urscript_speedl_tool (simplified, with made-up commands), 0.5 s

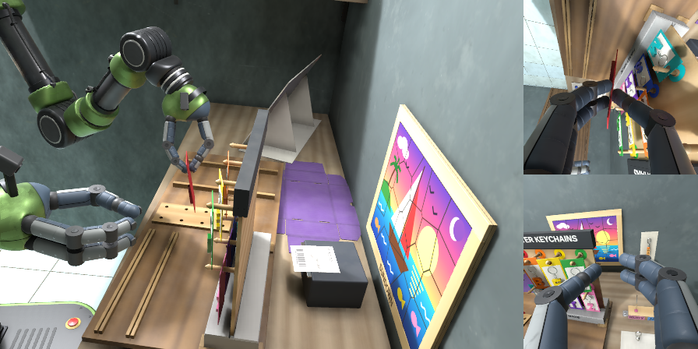R -135 293 371, 99 8 11, 11 0 -99, 22, tips 0 -20 145, 12 19 147, -12 19 146. L -109 384 677, 11 87 -49, 99 -7 11, 0, tips 0 8 145, 12 -6 147, -12 -6 147. Base. Camera 614, 5 50 86, 100 -9 0

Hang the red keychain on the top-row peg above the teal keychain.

right: speedl(in_tool([0.000, 0.000, 0.001, 0.00, 0.00, 0.00]), a=5)
right: rq_move(211)
right: set_thumb([0.000, 0.000, 0.000])
right: set_index([0.000, 0.000, 0.000])
right: set_middle([0.000, 0.000, 0.000])
left: speedl(in_tool([-0.022, 0.109, -0.019, -0.11, -0.01, -0.12]), a=5)
left: rq_move(255)
left: set_thumb([0.000, 0.000, 0.000])
left: set_index([0.000, 0.000, 0.000])
left: set_middle([0.000, 0.000, 0.000])
set_base([0.000, 0.000, 0.000])
